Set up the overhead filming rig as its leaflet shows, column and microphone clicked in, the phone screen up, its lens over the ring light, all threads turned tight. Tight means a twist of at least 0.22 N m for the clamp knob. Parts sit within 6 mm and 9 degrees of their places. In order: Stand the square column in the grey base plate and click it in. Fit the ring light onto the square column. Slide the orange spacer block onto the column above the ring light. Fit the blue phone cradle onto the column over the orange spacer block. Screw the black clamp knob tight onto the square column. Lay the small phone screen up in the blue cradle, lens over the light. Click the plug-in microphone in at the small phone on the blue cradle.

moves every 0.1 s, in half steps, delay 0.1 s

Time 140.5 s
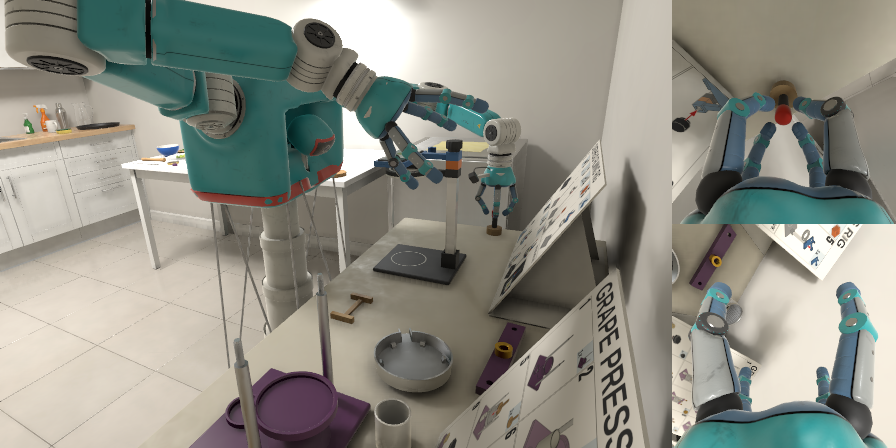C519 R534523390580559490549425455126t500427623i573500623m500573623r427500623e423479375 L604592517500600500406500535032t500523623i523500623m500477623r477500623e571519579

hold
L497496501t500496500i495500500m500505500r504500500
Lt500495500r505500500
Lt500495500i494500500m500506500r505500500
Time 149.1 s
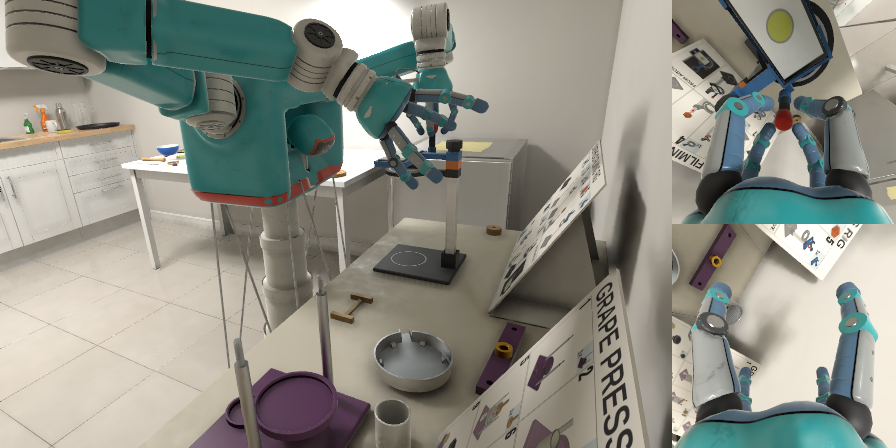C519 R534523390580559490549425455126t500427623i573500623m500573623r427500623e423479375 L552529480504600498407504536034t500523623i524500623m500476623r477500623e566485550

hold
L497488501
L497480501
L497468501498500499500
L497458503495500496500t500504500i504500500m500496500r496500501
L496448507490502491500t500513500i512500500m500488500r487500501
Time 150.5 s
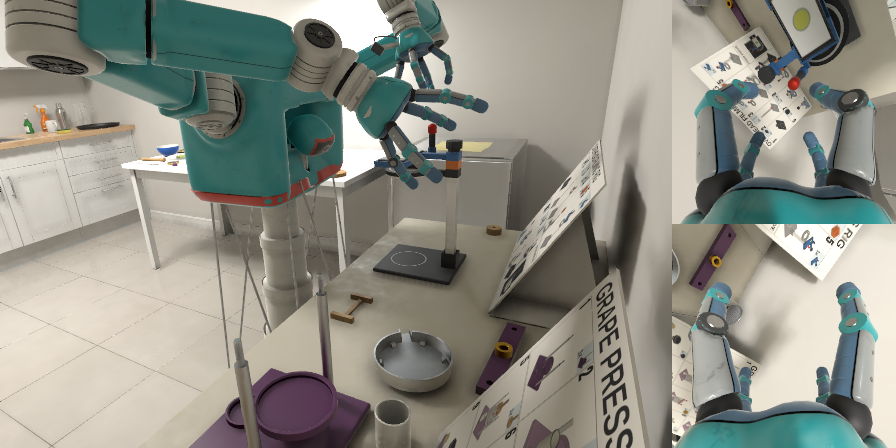C519 R534523390580559490549425455126t500427623i573500623m500573623r427500623e423479375 L549507484529589465414540532074t500544623i544500623m500456623r456500623e566472566

L491468514466500482500
L492470512465500484500
L492470512467498485500
L492472512469498486500
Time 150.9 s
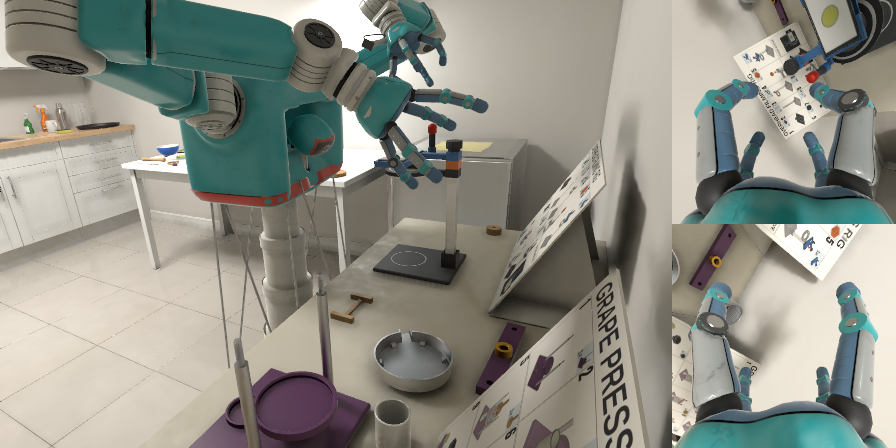C519 R534523390580559490549425455126t500427623i573500623m500573623r427500623e423479375 L547500486539573444420558519074t500544623i544500623m500456623r456500623e566472576

L492476510475498487500
L496484507482500492500
L499490504487500494500
L499494502
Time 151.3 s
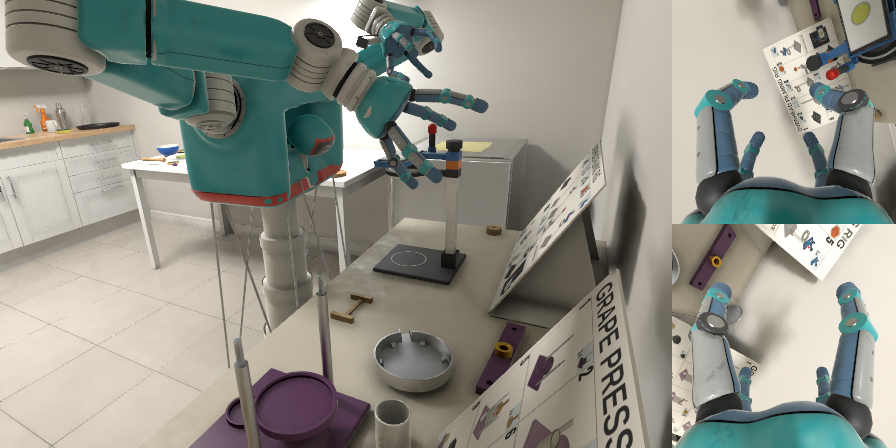C519 R534523390580559490549425455126t500427623i573500623m500573623r427500623e423479375 L546495488546557432426567506074t500544623i544500623m500456623r456500623e566472581

L497496501498500499500
hold
hold
hold
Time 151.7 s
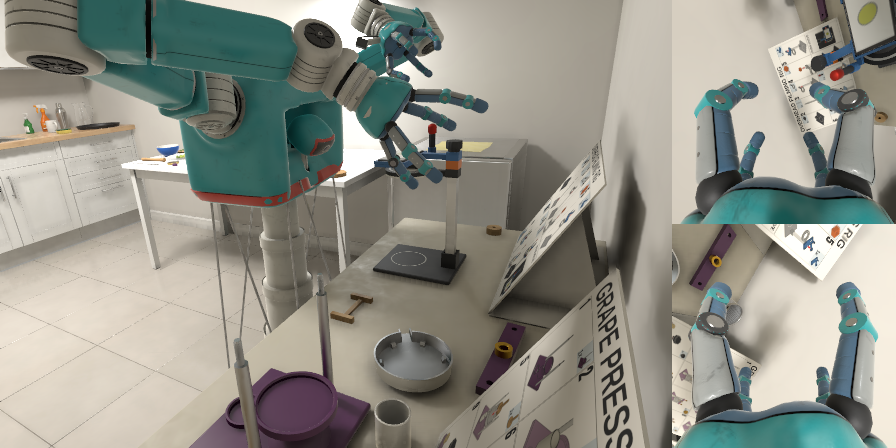C519 R534523390580559490549425455126t500427623i573500623m500573623r427500623e423479375 L546494488547554430427568504074t500544623i544500623m500456623r456500623e566473582

hold
hold
hold
hold
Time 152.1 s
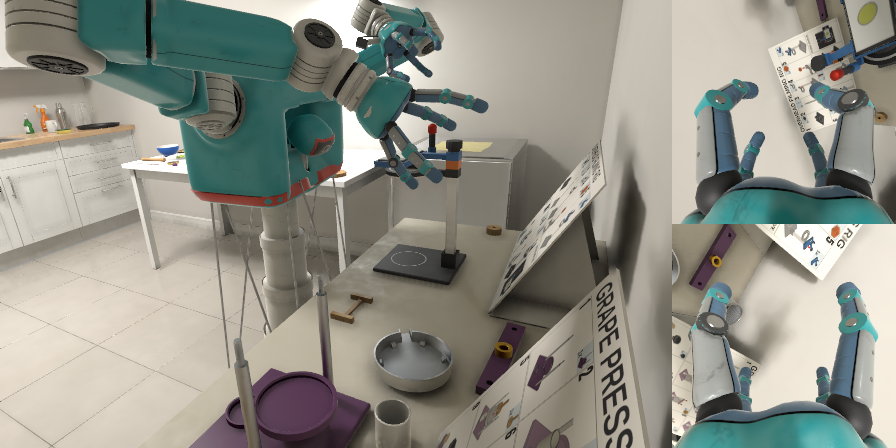C519 R534523390580559490549425455126t500427623i573500623m500573623r427500623e423479375 L546494488547554430427568504074t500544623i544500623m500456623r456500623e566473582

hold
hold
hold
hold
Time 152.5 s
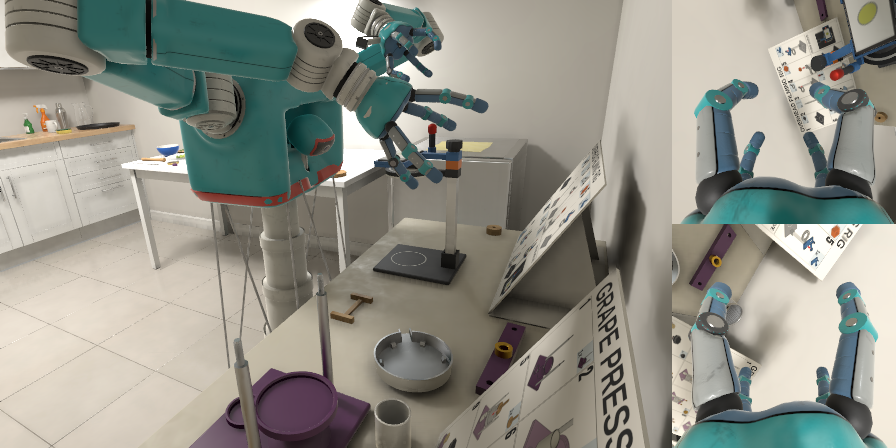C519 R534523390580559490549425455126t500427623i573500623m500573623r427500623e423479375 L546494488547554430427568504074t500544623i544500623m500456623r456500623e566473582

done
